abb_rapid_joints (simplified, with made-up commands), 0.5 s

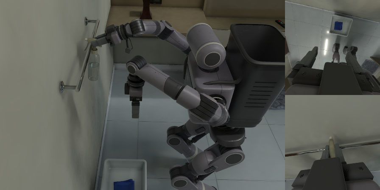R joints 127 -5 -86 50 62 -75 57, 612 22 1194, 93 1 -37, 2 -100 1, 19. L joints 152 40 -128 84 -48 103 -147, 415 292 1043, 0 0 -100, 0 -100 0, 94. Torso joints 190. Camera 402 1173 1836, -1 -77 -64, -100 -1 3
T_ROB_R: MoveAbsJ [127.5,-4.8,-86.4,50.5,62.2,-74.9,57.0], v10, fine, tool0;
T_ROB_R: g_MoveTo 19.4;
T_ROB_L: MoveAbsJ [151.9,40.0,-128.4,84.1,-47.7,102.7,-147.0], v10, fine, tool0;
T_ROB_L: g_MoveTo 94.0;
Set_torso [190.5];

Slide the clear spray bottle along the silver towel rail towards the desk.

T_ROB_R: MoveAbsJ [126.7,5.2,-85.5,61.3,61.5,-76.5,57.3], v100, fine, tool0;
T_ROB_R: g_MoveTo 0.0;
T_ROB_L: MoveAbsJ [151.9,39.9,-128.3,84.0,-47.6,102.7,-147.0], v10, fine, tool0;
